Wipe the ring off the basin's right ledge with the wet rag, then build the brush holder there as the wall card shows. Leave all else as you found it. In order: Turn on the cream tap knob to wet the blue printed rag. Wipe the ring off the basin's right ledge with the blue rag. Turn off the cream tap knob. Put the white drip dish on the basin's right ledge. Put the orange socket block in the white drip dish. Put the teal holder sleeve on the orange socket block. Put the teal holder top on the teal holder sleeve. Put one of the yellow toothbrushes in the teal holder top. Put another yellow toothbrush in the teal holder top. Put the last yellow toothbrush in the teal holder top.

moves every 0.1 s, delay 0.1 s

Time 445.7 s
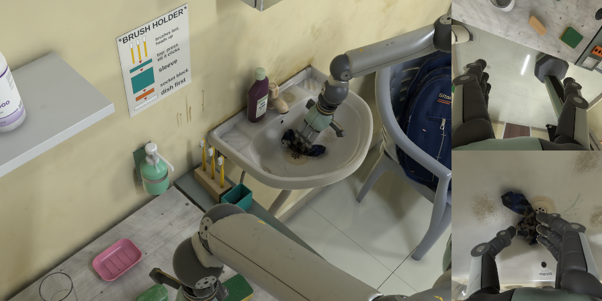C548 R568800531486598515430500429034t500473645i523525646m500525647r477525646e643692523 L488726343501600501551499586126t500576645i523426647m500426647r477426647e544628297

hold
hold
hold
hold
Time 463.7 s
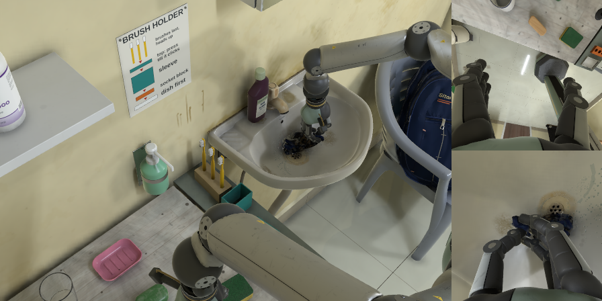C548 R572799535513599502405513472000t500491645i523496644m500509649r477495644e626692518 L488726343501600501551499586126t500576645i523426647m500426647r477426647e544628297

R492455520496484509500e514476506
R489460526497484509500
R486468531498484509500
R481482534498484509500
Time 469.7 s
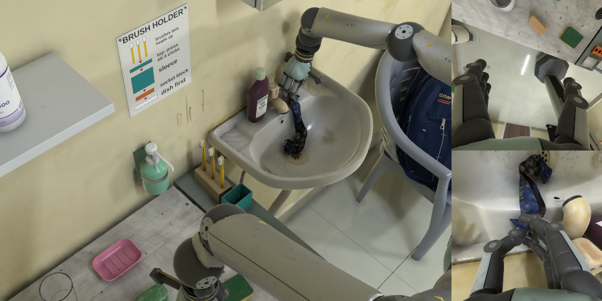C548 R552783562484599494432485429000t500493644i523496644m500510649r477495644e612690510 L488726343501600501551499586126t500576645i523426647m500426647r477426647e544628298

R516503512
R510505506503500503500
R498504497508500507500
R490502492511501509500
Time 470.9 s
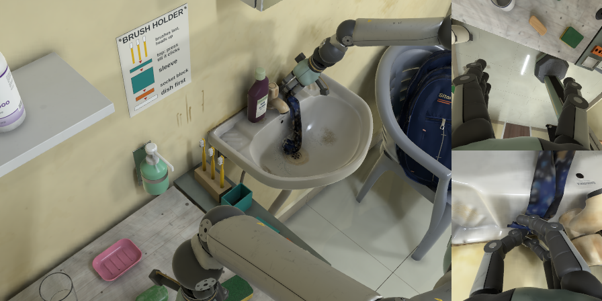C548 R552781568458587526434491425000t500494644i523493642m500511649r477495644e648692524 L488726343501600501551499586126t500576645i523426647m500426647r477426647e544628297

R488504487
R495503493
R505503503
R513503510
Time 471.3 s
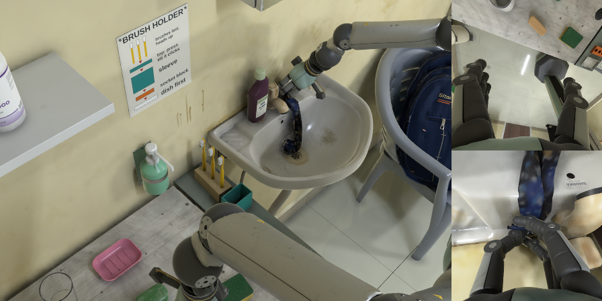C548 R549782565458586527434491425000t500494644i523488639m500511649r477495644e647692524 L488726343501600501551499586126t500576645i523426647m500426647r477426647e544628298

R515503513
R509505508
R499506498
R492505490
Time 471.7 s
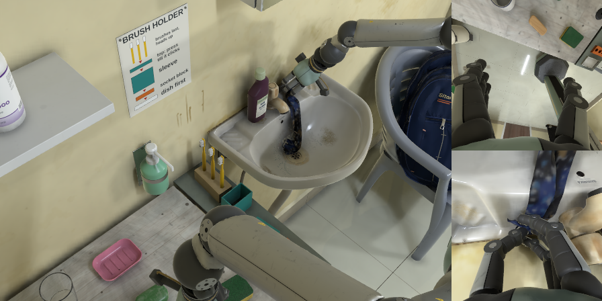C548 R552781568457586527434490425000t500494644i523494643m500511649r477495644e649692524 L488726343501600501551499586126t500576645i523426647m500426647r477426647e544628297

R489505487
R496504493
R506503503
R513503510
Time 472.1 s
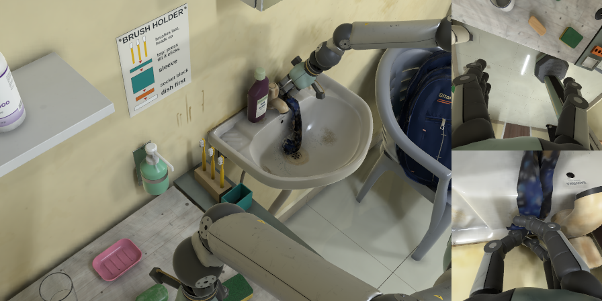C548 R549782565457586527434491425000t500494644i523488639m500511649r477495644e647693524 L488726343501600501551499586126t500576645i523426647m500426647r477426647e544628298

R516504513
R509505507
R499505497
R492505490
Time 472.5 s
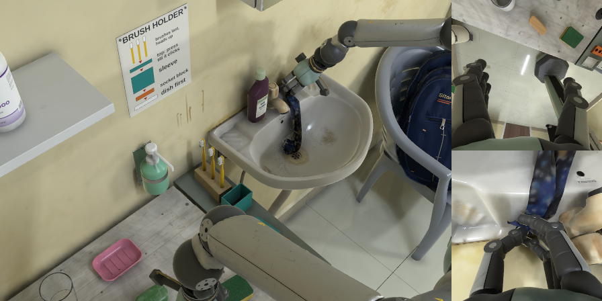C548 R552781568457586527434490425000t500494644i523495643m500511649r477495644e649692524 L488726343501600501551499586126t500576645i523426647m500426647r477426647e544628297

R490505487
R496504493
R506503503
R512503510
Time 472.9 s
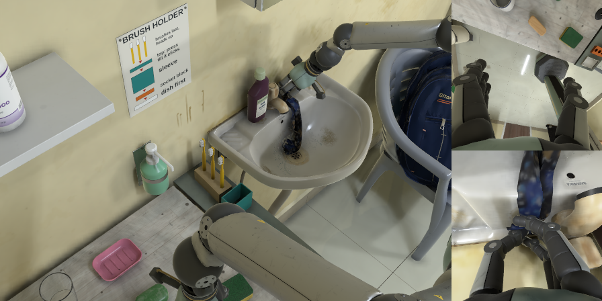C548 R549782565457586527434491425000t500494644i523488639m500511649r477495644e647693524 L488726343501600501551499586126t500576645i523426647m500426647r477426647e544628298

R515504513
R512505511
R508505507
hold
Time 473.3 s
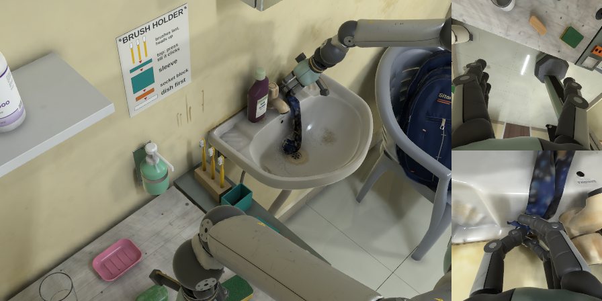C548 R552781568457586527434490425000t500494644i523495643m500511649r477495644e649693524 L488726343501600501551499586126t500576645i523426647m500426647r477426647e544628297

hold
hold
R504506502501500500500
hold
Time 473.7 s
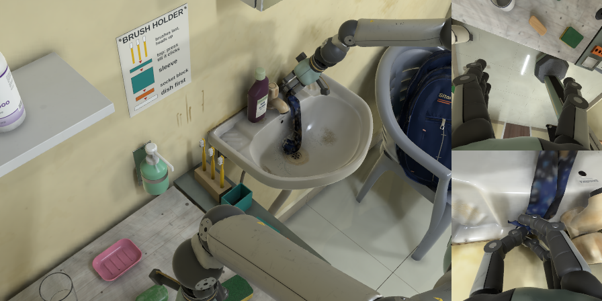C548 R552781569457586527434490425000t500494644i523495643m500511649r477495644e650693524 L488726343501600501551499586126t500576645i523426647m500426647r477426647e544628298

hold
hold
hold
hold
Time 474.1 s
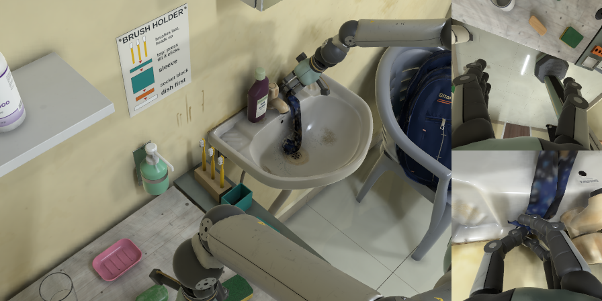C548 R552781569457586527434490425000t500494644i523495643m500511649r477495644e650693524 L488726343501600501551499586126t500576645i523426647m500426647r477426647e544628298

hold
hold
R502499500500500500500
R506496498500500499500
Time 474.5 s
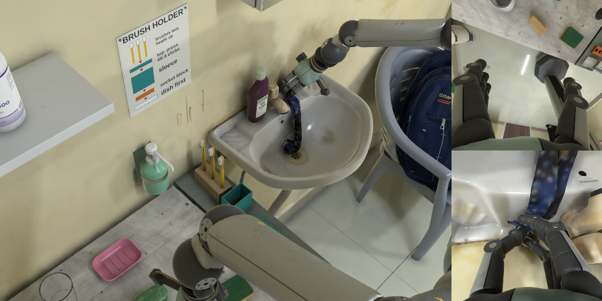C548 R552781569457586527434490425000t500494644i523495643m500511649r477495644e650693524 L488726343501600501551499586126t500576645i523426647m500426647r477426647e544628298

R510492494499500498500
R515490482496501494500t500504498i500501501m500488495r500501500
R519491470494501489500t500502499i500503501m500489496r500503501
R521494463492501486500i500502501
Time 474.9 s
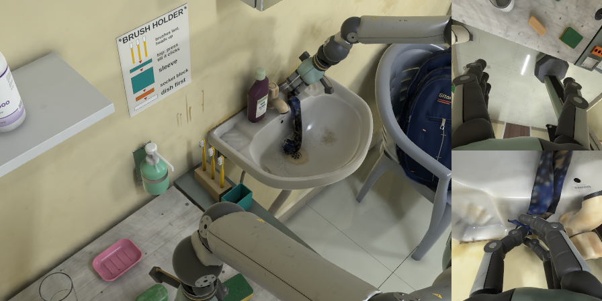C548 R556779565461589525433491426000t500494644i523496644m500511649r477495644e652691525 L488726344501600500551499586126t500576645i523426647m500426647r477426647e544628298

R521497460490501484500t500504499m500489496r500501501
R520499461490501483500t500505498i500499500m500488496
R519500463491501484500t500506497m500488495r500499499
R515500472493501488500t500507497r500498499
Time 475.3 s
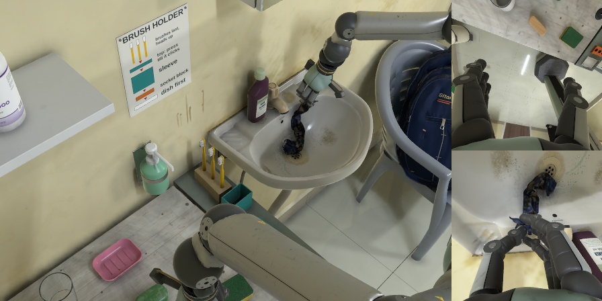C548 R565778549482597513431497428000t500493644i523498645m500510649r477497645e648688524 L488726343501600501551499586126t500576645i523426647m500426647r477426647e544628297

R511499482495501492500t500508496i500498499m500487495e485496498
R506499490497501496500e491495498
R504499495e493495500
R502499498499500499500
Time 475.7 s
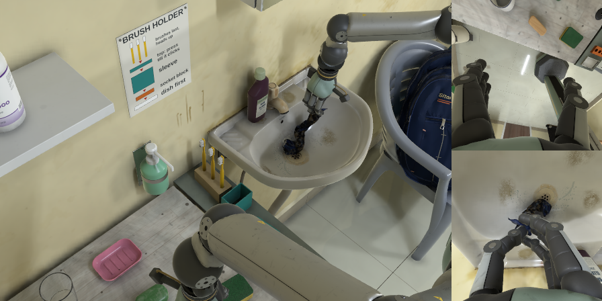C548 R570778540494600506430500429000t500493644i523496644m500510649r477495644e644686524 L488726343501600501551499586126t500576645i523426647m500426647r477426647e544628297

hold
hold
hold
hold
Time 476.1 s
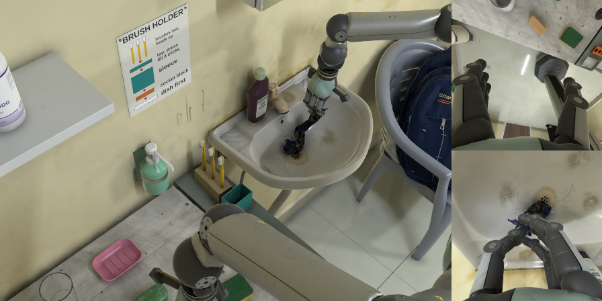C548 R570778540495600505430500429000t500493644i523496644m500510649r477495644e643685524 L488726343501600501551499586126t500576645i523426647m500426647r477426647e544628297

hold
R500499500
hold
R500499500
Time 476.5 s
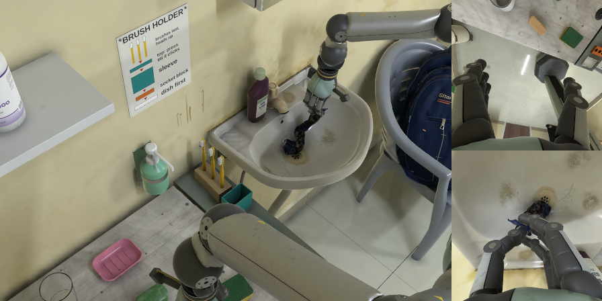C548 R570778540495600505430500429000t500493644i523496644m500510649r477495644e643685524 L488726343501600501551499586126t500576645i523426647m500426647r477426647e544628297

hold
hold
hold
hold
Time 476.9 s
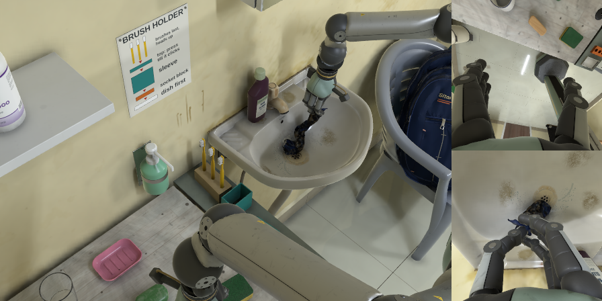C548 R570778540495600505430500429000t500493644i523496644m500510649r477495644e643685524 L488726343501600501551499586126t500576645i523426647m500426647r477426647e544628297

hold
hold
hold
hold
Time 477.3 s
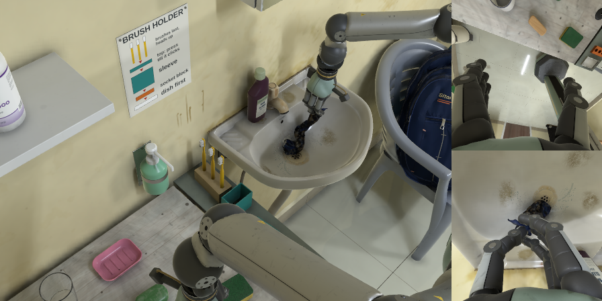C548 R570778540495600505430500429000t500493644i523496644m500510649r477495644e643685524 L488726343501600501551499586126t500576645i523426647m500426647r477426647e544628297

hold
hold
hold
R496499504500500501500
